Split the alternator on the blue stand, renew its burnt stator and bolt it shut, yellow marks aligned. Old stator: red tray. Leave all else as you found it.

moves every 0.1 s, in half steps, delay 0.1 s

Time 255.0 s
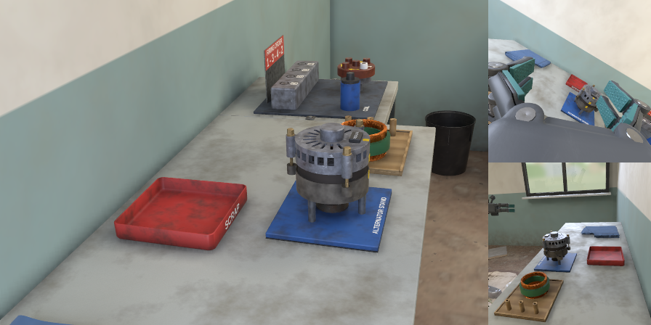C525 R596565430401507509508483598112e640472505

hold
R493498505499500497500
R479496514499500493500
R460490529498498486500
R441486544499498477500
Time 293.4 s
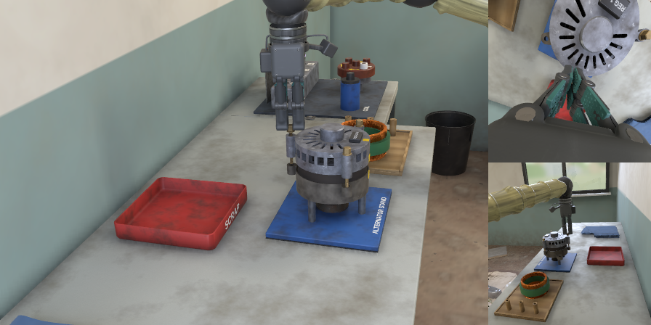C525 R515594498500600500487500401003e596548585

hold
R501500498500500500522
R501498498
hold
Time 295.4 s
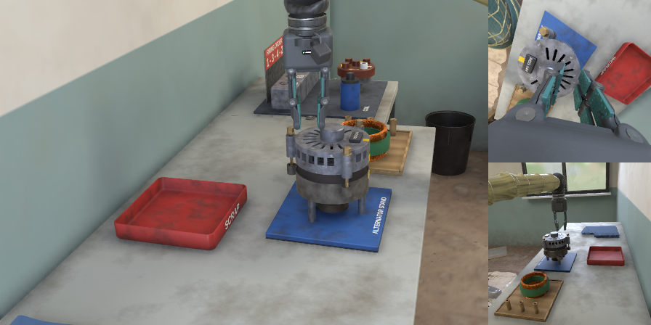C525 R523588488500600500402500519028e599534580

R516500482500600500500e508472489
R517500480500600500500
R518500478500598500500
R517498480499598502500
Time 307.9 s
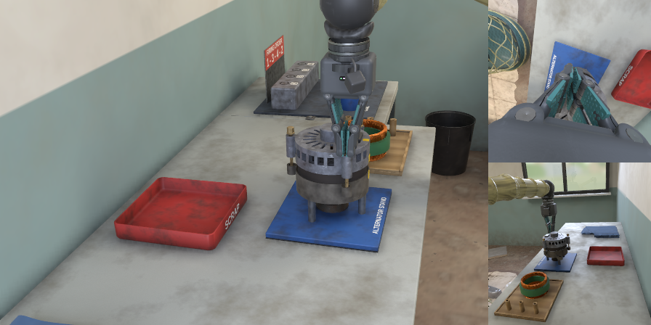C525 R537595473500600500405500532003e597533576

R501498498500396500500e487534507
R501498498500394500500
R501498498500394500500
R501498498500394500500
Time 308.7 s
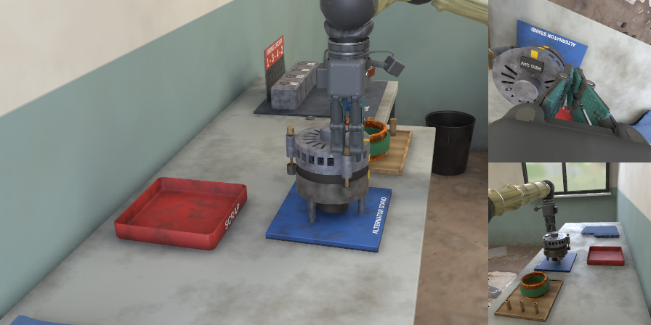C525 R537595473500600500470500405003e593545578

R501498498500398500500
R501498498502416501500
R501498498502438501500
R501498498500464500500
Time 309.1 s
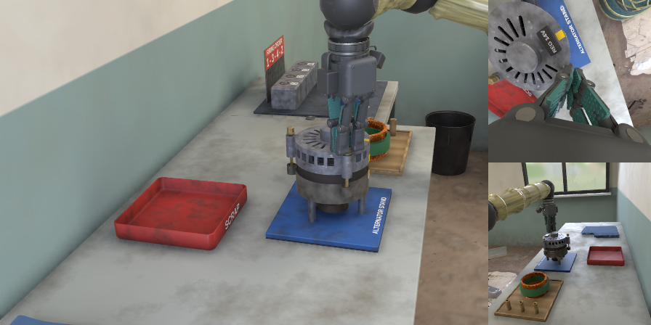C525 R537595473500600500547500412003e592550578

hold
hold
hold
R501498498500500500514
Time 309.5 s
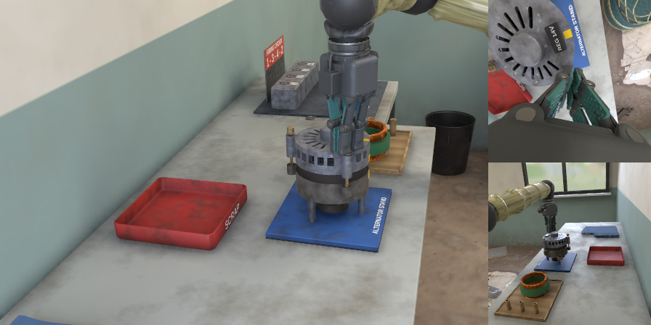C525 R537595473500600500555500417003e591551578

hold
hold
R500500500
R500500500500524500500e500502500
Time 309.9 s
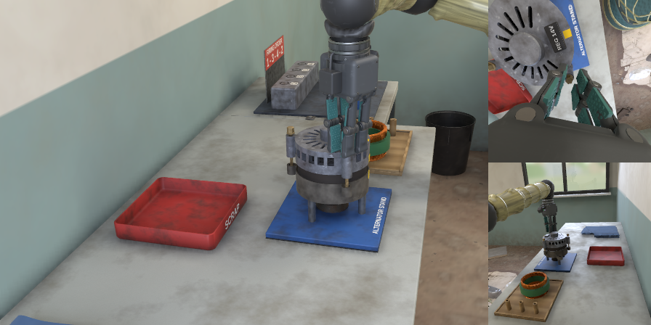C525 R537595472500600500556500417020e591551578

R500500500500566500500
R500500500500596500500
R501498498500606500500
R501498498500606500500e505480498
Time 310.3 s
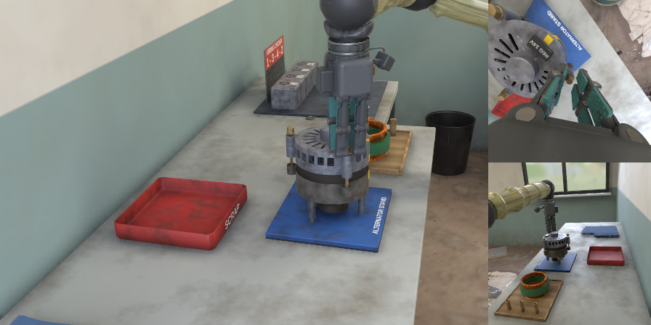C525 R537595473500600500506500400020e592549578

R500500500500604500500
R500500500500606500500
R501498498499606502500
R500498500499604502500
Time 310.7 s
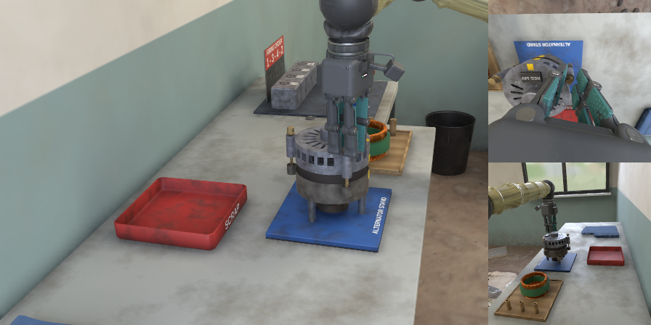C525 R537595472500600500432500426020e593543577

R500498500498604499500
R500500500498606499500e508478497
R500500500500606500500
R502500501500604500500
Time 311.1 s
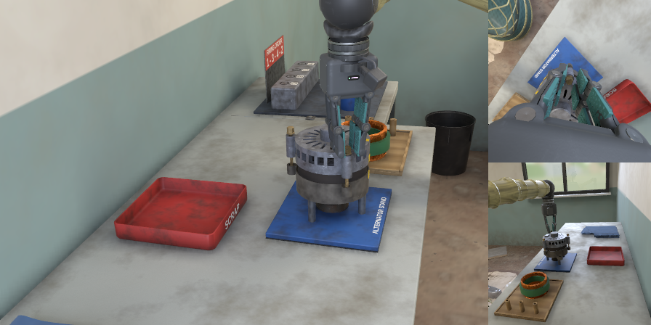C525 R537595472500600500400500497020e596537577

R500498500500604500500
R501498498500604500500e511472492
R500498500500606500500
R500500500500606500500
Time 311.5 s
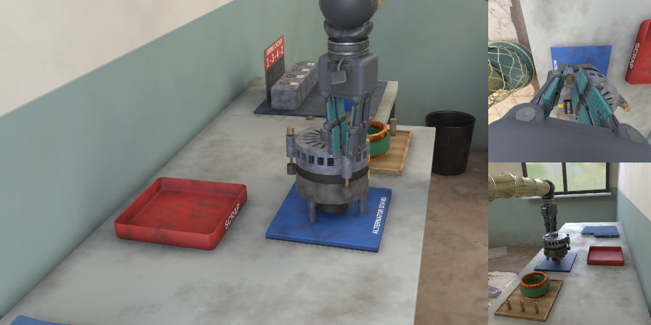C525 R537595472500600500427500569020e598531575

R501500498500606500500
R501500498500604500500
R500498500500604500500e514468487
R500498500500606500500
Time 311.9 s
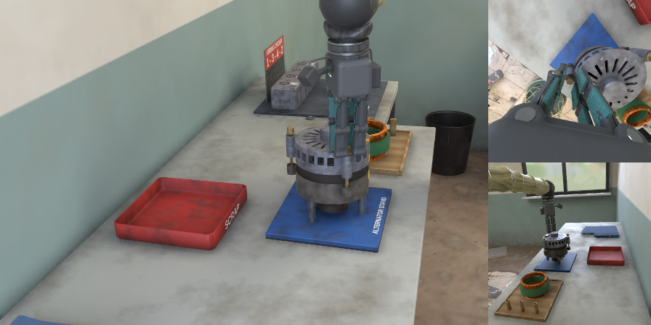C525 R537595472500600500498500600020e601523572

R500500500502608501500
R503500499502608501500
R501498498500610500500
R500498500500610500500e519460476
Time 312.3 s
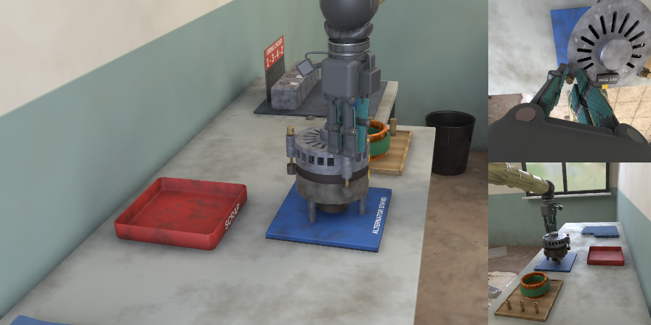C525 R537595472500600500572500570020e605515568

R499500502500598500500
R500500500500576500500
R500498500500548500500
R501498498500520500500
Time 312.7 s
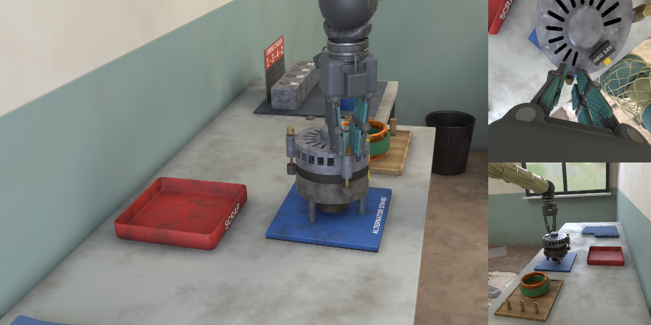C525 R537595472500600500599500511020e609507563

hold
hold
R500500500502500501480
R500500500
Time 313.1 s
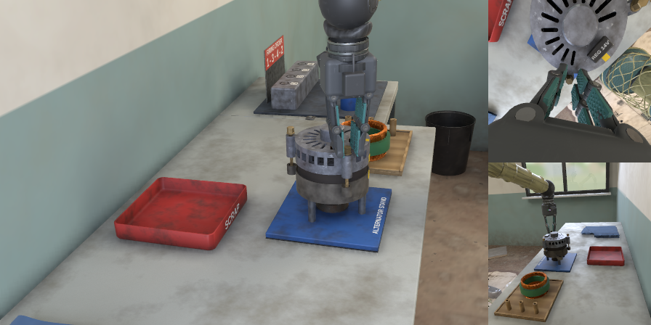C525 R537595472500600500600500506020e609505562

hold
hold
R500498500500492500500
R500498500500454500500
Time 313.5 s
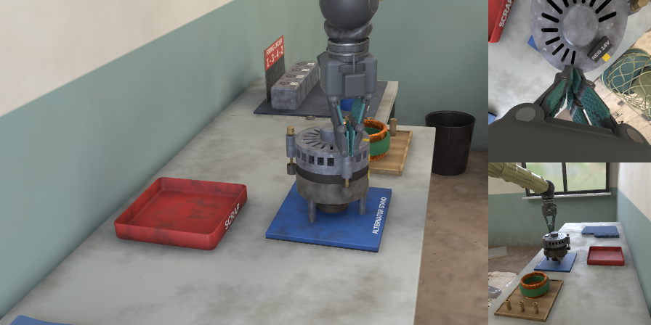C525 R537595472500600500600500507003e609505562

R500498500500412500500
R500498500498392499500
R500498500498390499500
R500498500500392500500
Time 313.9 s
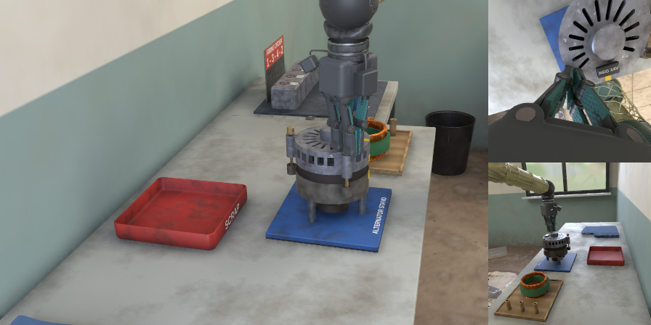C525 R537595472500600500575500566003e606512566

R501498498500394500500
R501498498500394500500e481546524
R500498500498394499500
R500498500498394499500
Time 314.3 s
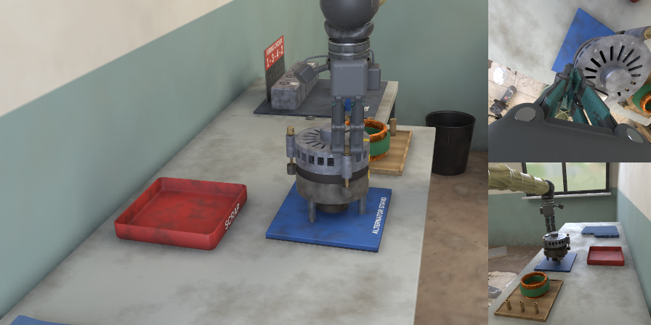C525 R537595472500600501505499600003e602521571

R501498498500396500500
R501498498500396500500
R501498498500394500500
R501498498500394500500
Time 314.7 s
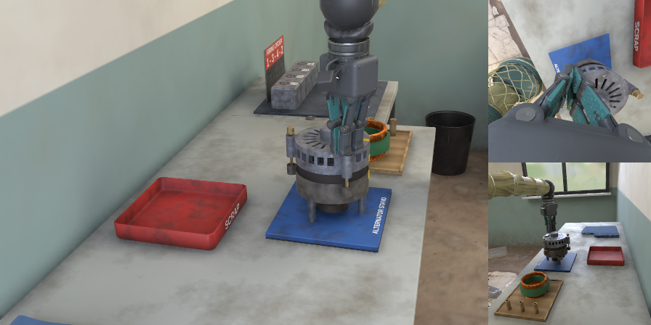C525 R537595473500600500432500574003e599529574

R501498498500394500500
R501498498500394500500e486536509
R501498498500394500500
R501496498500396500500
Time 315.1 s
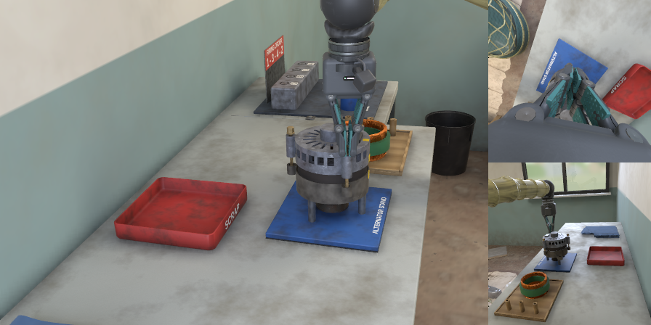C525 R537595473499600500400499502003e596536576

R501496498500396500500
R501496498500394500500
R501496498500394500500
R501496498500394500500e488530501
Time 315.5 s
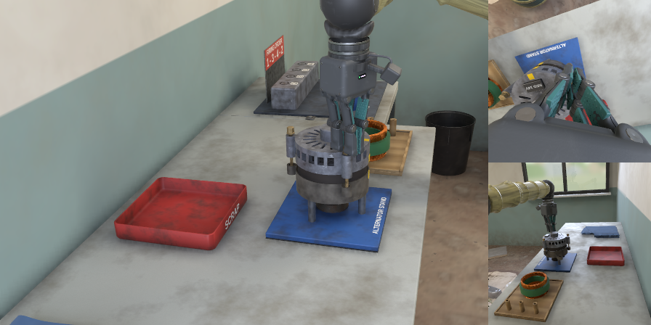C525 R537595473500600500428500430003e594542578

R501496498500394500500
R501496498500394500500
R501496498502394501500
R501496498502398501500
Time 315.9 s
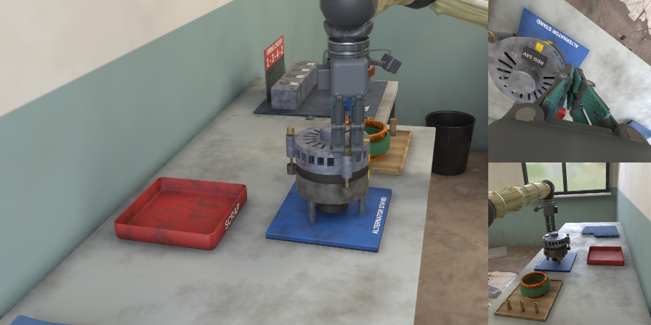C525 R537595473500600500500500400003e592548578

R501496498500414500500e493522501
R501496498500436500500
R501496498500466500500
hold
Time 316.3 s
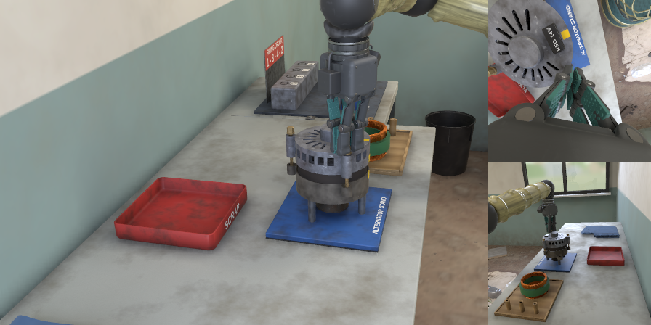C525 R537595473500600500554500416003e591552578

hold
R501496498500500500514
hold
hold
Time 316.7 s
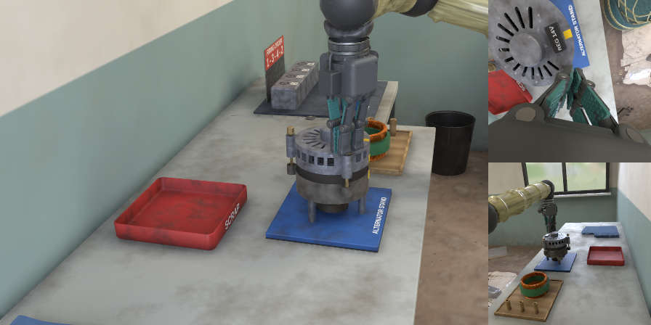C525 R537595473500600500555500417008e591552578

hold
R500502500500508500500
R500502500500544500500
R500500500500584500500
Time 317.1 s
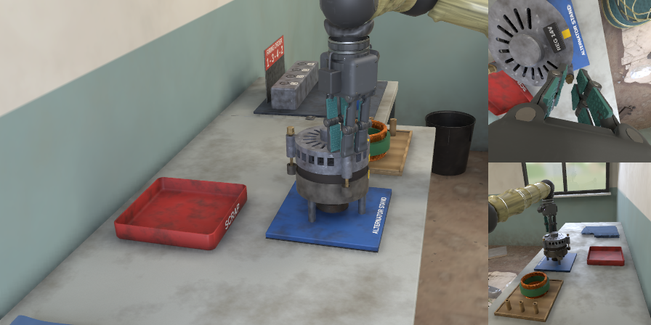C525 R537595472500600500550500413020e591552578

R500500500500602500500
R501498498500606500500e507480499
R501498498500606500500
R500500500500604500500
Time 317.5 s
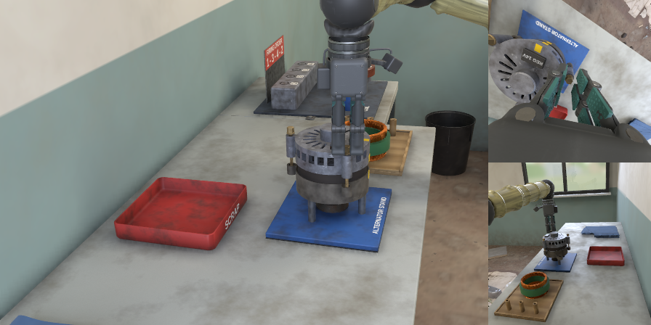C525 R537595472500600500476500403020e592547578

R500500500500604500500
R502500501500606500500e509478500
R500498500500606500500
R500500500499604502500
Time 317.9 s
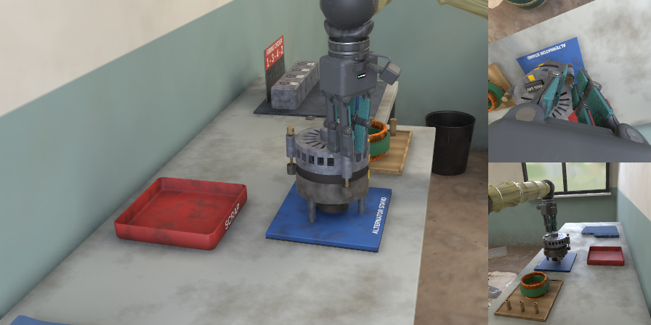C525 R537595473500600500414500449020e594542577

R501498498499604502500
R503498499500606500500
R500498500500606500500e509476496
R500500500500606500500
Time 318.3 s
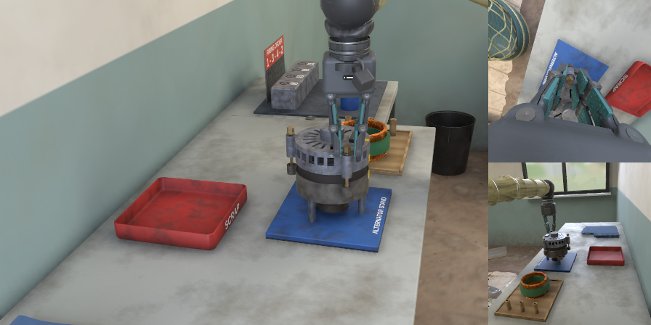C525 R537595472500600500401500516020e597535576

R500500500500606500500
R500498500500604500500
R501498498499604502500
R500500500499604502500
